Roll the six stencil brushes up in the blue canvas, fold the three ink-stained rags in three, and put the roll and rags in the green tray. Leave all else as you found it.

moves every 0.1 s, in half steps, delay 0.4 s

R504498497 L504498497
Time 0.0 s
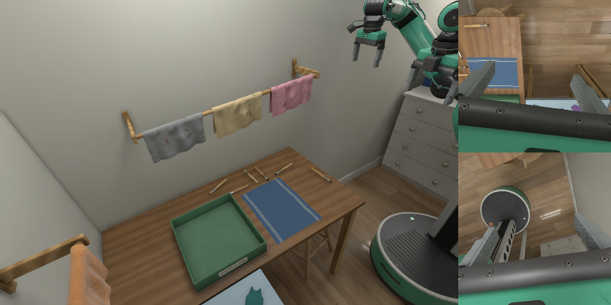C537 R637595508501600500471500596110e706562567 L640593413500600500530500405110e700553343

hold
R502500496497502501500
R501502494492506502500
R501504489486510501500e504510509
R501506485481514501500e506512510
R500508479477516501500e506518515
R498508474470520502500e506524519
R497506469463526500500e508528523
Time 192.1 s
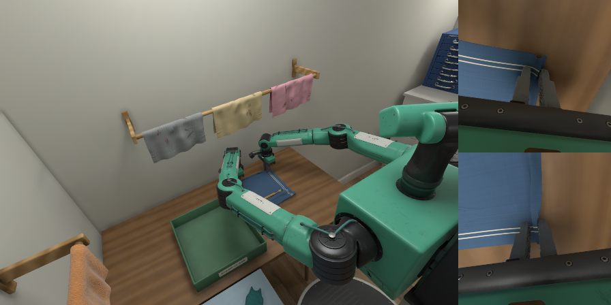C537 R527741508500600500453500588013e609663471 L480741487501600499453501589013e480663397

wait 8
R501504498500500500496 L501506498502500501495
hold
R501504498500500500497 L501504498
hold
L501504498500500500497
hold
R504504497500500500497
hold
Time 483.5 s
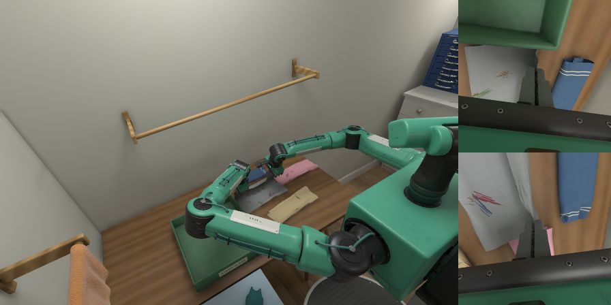C537 R528724477483594531456465583002e629670477 L482724453485595528456469584002e461641354

R515506476512500507500 L515502476512500507500
R514510478512500507500 L514504478512500507500
R513512480512500507500 L513506480512500507500
R512514482512500507500 L511508479512500507500
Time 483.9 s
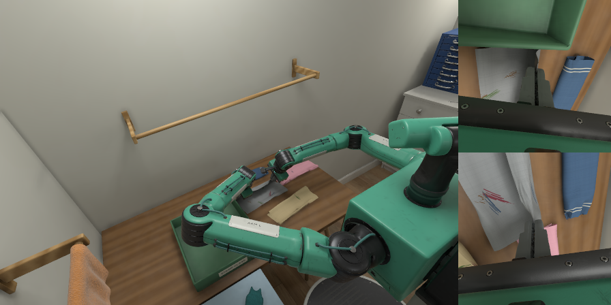C537 R530724472479589540458455579002e630671478 L484724448481592535457460581002e459642350

R512516482511500506500e498504499 L511512479512500507500
R511516481511500506500e496504498 L513514480512500507500
R510518482511500506500e497514496 L512514482511500506500
R510522485509500505500 L511516483511500506500
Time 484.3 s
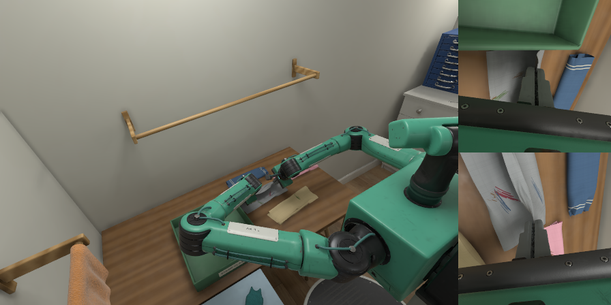C537 R533727468475584548461446574002e632672478 L487725444476587544459450577002e458644344

R509522487507500504500 L509518484509500505500
R508520489507500504500 L508520486509500505500
R508514490 L508520490509500505500
R506508494502500501500 L508520490507500504500e499514502
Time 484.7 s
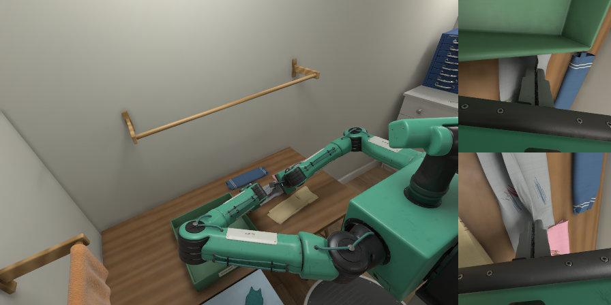C537 R535731464471579554463439570002e632674478 L489729439473581551462442572002e457648340

R504504497502500501500 L507514492
L505508496502500501500
L504502497
hold
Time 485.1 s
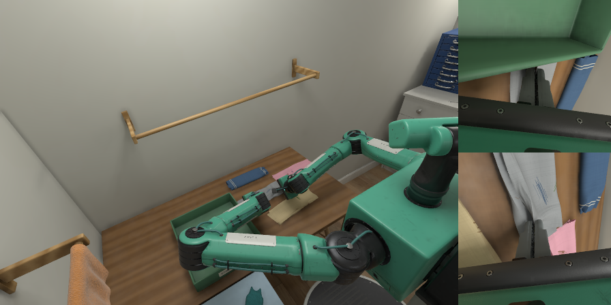C537 R536735461470576557465435567002e632677477 L490734437470577556464436568002e456653338

hold
hold
hold
hold
R502498501
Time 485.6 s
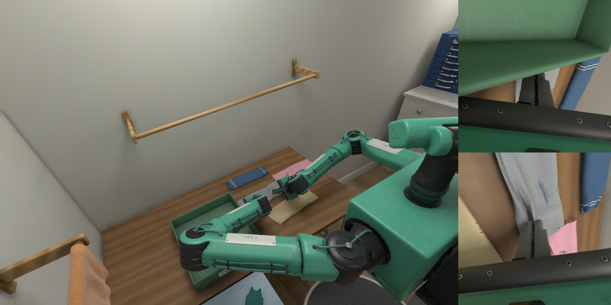C537 R536736461469576558465435567002e631678477 L491736436469576557464435567002e456654338

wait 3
L503498499502500501500
R504498500
R509498500
R512498502
R512498502
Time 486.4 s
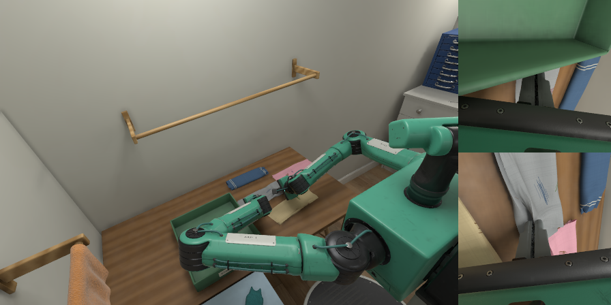C537 R536736462469576558465435567002e631678477 L491736436469576558464435567002e456654338

R510496503500500500510 L501496498500500500510
R510496503500500500505 L501496498500500500505
R508496502500500500497 L501494498
R504494502 L502494501502500501505
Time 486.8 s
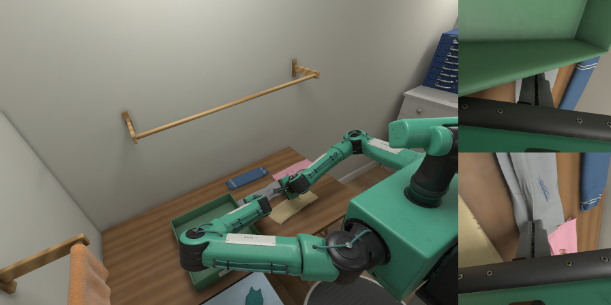C537 R537736462469576558465435567002e633678477 L491736436469575558465434567002e456655338

R502492501502500501509 L502494501502500501509
R503494499 L503492499
R504494497500500500511 L504490497
R506492494498500499500 L506490494498500499500
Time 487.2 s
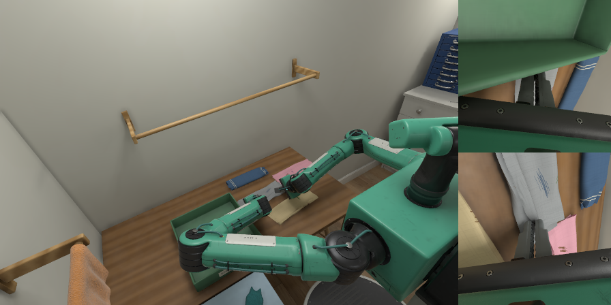C537 R539735463469576558465435567004e634678478 L491735436469575558464434567004e456654338

R508490490496500498500 L506490489496500498504
R509488487495500497500 L508488486495500497500
R509486484495500497506 L510484485493500496505
R509482484493500496500 L510480485492500498500
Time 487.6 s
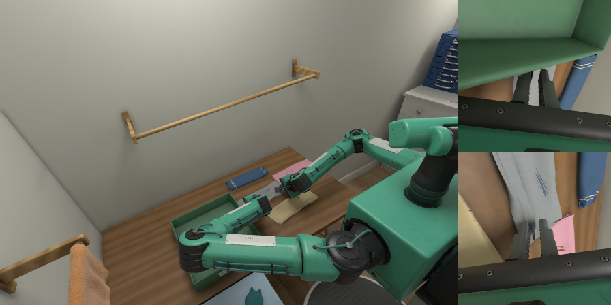C537 R539734462469576558464435567015e634677478 L491734436469576558464434567012e456654337

R510476485491500495506 L510476485490500497506
R508474489489500494500 L508474489488500493500
R506472494485500494508 L506472497486500492508
R500472504483500493500 L501472510483500493500
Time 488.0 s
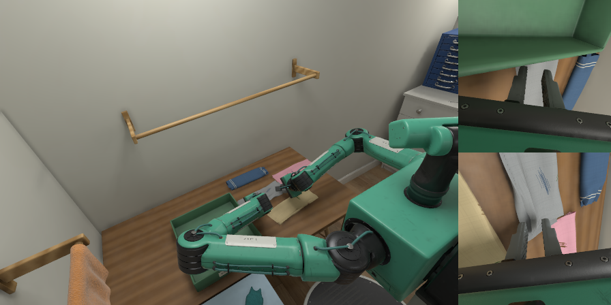C537 R540732460471578555463438569021e635676478 L492731433471579555463438569021e456652335

R495470513482500490511e500478504 L497472521481500492510e506464531
R490468522479500489500 L493470530481500489500e509466537
R487468527479500489509 L493470535481500489509e511468542
R485474531480500491500 L492474536481500489500
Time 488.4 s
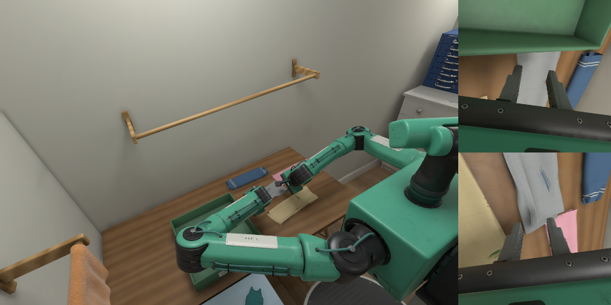C537 R541725458475586546460448576035e635673479 L493725432476586545460449576035e456646336

R484480534481500492508 L491480538482500490508
R483484539482500490500 L489486542484500491500
R482490541484500491507 L486492542483500493508
R481492542486500492500 L486494542483500493500
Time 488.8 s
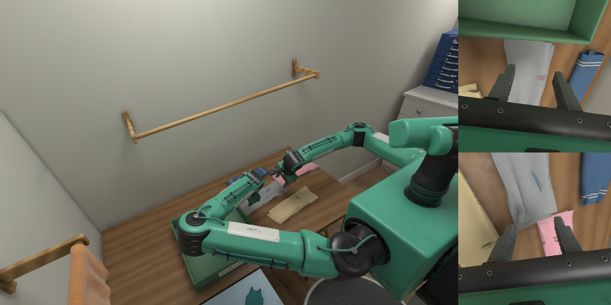C537 R539720463483593533457463582055e635669480 L492720439482592534457462582054e458640342

R482494541486500492508 L488494543484500491507
R483494539485500494500 L487494541486500492500
R484494534487500495500 L487492536488500493500e520500552
R488494526491500495500 L492494527491500495500
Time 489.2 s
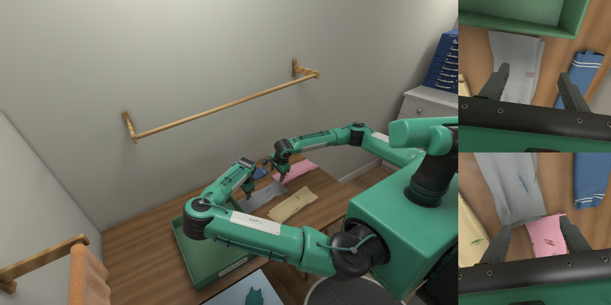C537 R534717472489597520454477586070e632668479 L488717448489597521455476586070e461638352

R494494515495500497500 L495496518495500497500
R499496506 L501496507
R502498501500500500503 L502496501499500502503
hold
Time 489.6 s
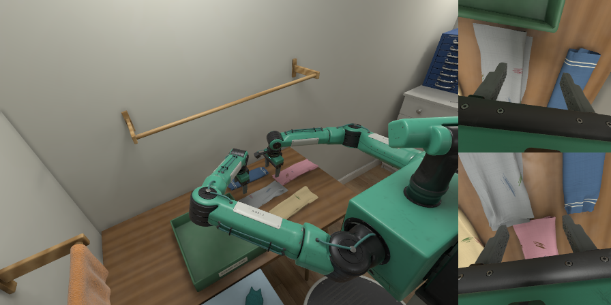C537 R530716481495600508453490588078e625667476 L485716458495599510453489588077e465638365

hold
hold
hold
R504498500 L504498500
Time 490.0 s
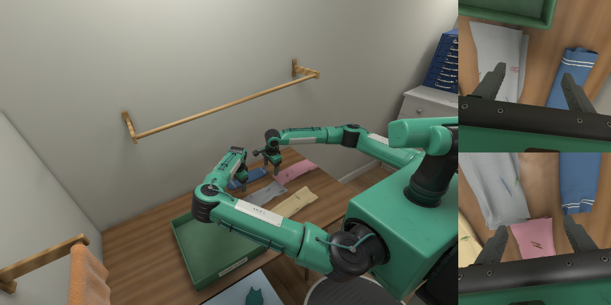C537 R529716482496600507453492588081e625667476 L484716459496600508454491588080e466638366

R510498503500502500500 L508498502 B501500502
R514498503 L513498505500502500500 B502500505
R519498503500504500500 L516498509 B502500508
R525498504 L521498511500504500500 B503500510
R531498506500504500500 L526496514500506500500 B504500512
R535498510500506500500e530498512 L530498516500506500500 B504500514
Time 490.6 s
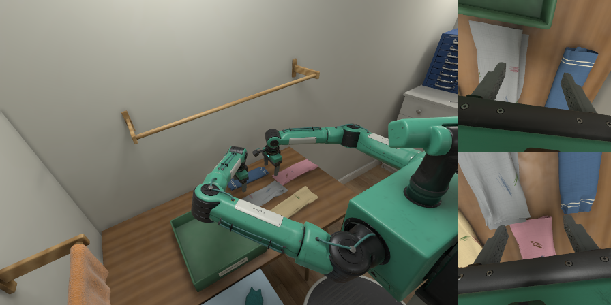C537 R530716483496600507454492588081e625667476 L485716459495600508453491588080e466638367

R538498509500506500500e532498513 L534498521500506500500 B505501516
R543496510500506500500e534498514 L537496520500506500500 B506501518
R544498511500508500500e538504514 L540498522500508500500 B506500520
R548500512500508500500e538506514 L541500525500508500500 B506500521
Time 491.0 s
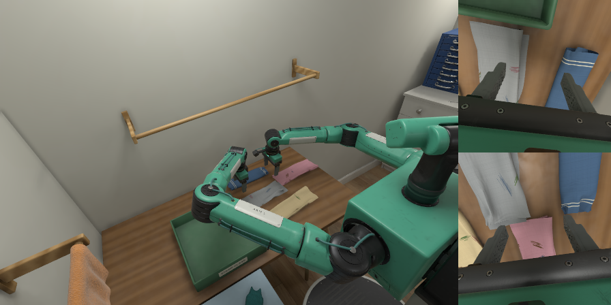C537 R529716482496600507453492588081e625667481 L485716459496600508454491588080e466638367

R552498513500508500500 L546498525500508500500 B507501522
R551498514500508500500 L546498525500508500500e518502537 B507501522
R550498513500510500500 L545498527500508500500e520498538 B507500522
R552498513500510500500 L545498527502508501500e520498538 B507500523
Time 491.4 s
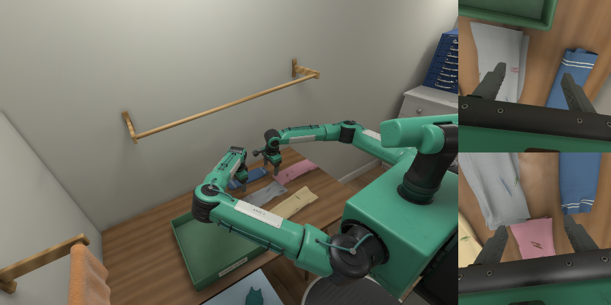C537 R529716482496600508453491588081e624667485 L484716458496600508453491588080e466638366

R554498514500508500500 L545496527502510501500 B507501523
R551500512500508500500 L544498524500510500500 B507501522
R546500511500508500500 L542498523500508500500 B506500521
R546498511498508499500 L539498524500506500500 B506500520
